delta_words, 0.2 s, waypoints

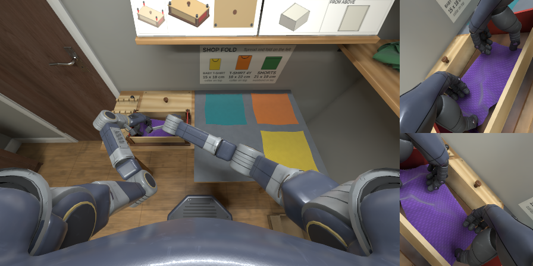R -148 682 414, 0 100 0, -25 0 97, 45, tips 15 16 124, 21 76 125, 4 77 125, -13 77 121, -27 79 109. L -300 681 414, 1 100 0, -51 0 -86, 45, tips 15 -17 124, 21 -77 125, 4 -77 125, -12 -78 122, -27 -79 109. Base. Head 0 60. Camera 725, 0 87 50, 100 0 0

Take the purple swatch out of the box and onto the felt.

R down 1 away 1 tipaway 0 close 1t500500500i500500501m500500500r500500500l500500500 L down 2 away 1 tipaway 0t500500500i500500499m500500500r500500500 B500500500
